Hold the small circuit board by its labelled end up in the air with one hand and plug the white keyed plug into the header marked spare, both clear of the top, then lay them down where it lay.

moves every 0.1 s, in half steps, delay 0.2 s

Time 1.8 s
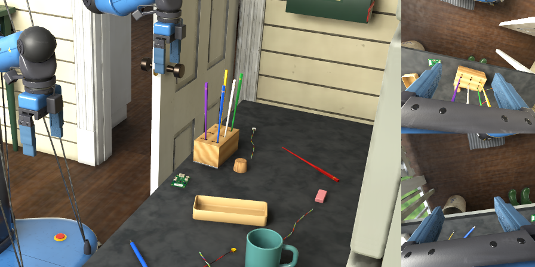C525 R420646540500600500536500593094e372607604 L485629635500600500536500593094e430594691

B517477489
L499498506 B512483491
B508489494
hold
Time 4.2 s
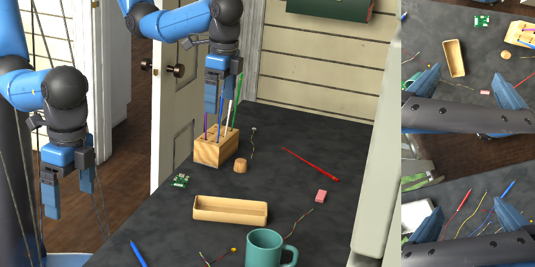C525 R447646482500600500543500590094e404607548 L520629572500600500543500590094e469594630

B509497499
hold
hold
hold
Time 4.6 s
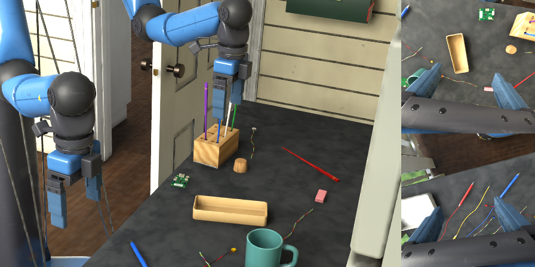C525 R451646477500600500544500590094e408607543 L524629566500600500544500590094e473594625

hold
hold
hold
hold
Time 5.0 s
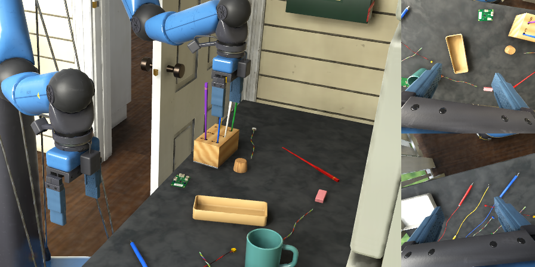C525 R450645479500600500544500590094e408607543 L523629568500600500544500590094e473594625

hold
hold
R499498504500502498500 L497500503500502500500
R505502515507510489500 L488516510500514500500
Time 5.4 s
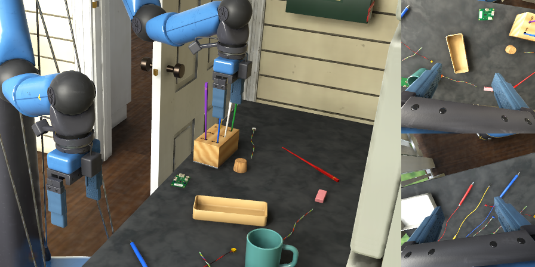C525 R451646478500600500544500590094e408607543 L523629567500600500544500590094e473594625

R514506530515520479500 L478538516500530500500
R521510542523530470500 L468556524500546500500
R525510553531538464500 L462568533500556500500
R526508557536542465500 L457574536500560500500
